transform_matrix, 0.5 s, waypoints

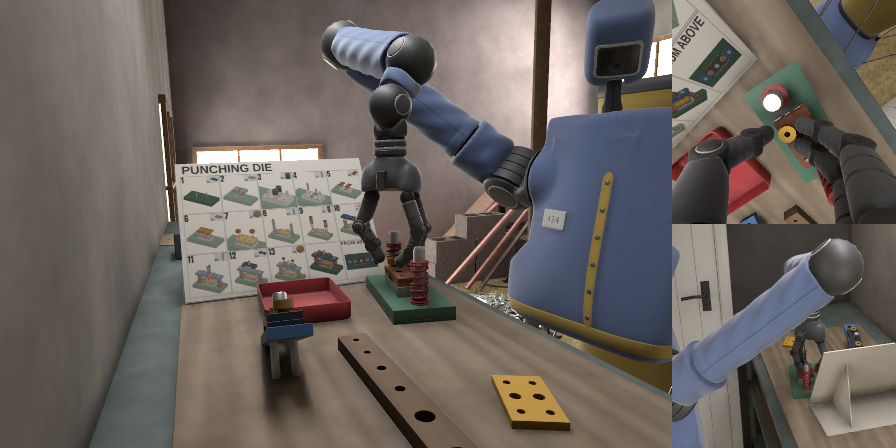R 564 -70 94, 1 1 -100, -59 81 0, 26, tips 0 -24 176, 15 24 178, -15 24 178. Camera 1019 638 281, -43 -89 -15, -90 44 -3
matrix: -0.805 -0.593 0.005 0.564 -0.593 0.805 0.005 -0.070 -0.007 0.001 -1.000 0.094; gripper: 0.026; thumb: 0.000 -0.024 0.176; index: 0.015 0.024 0.178; middle: -0.015 0.024 0.178

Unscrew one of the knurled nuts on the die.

matrix: -0.993 -0.115 0.000 0.562 -0.115 0.993 0.004 -0.070 0.000 0.004 -1.000 0.092; gripper: 0.011; thumb: 0.000 -0.017 0.176; index: 0.015 0.015 0.178; middle: -0.015 0.016 0.178
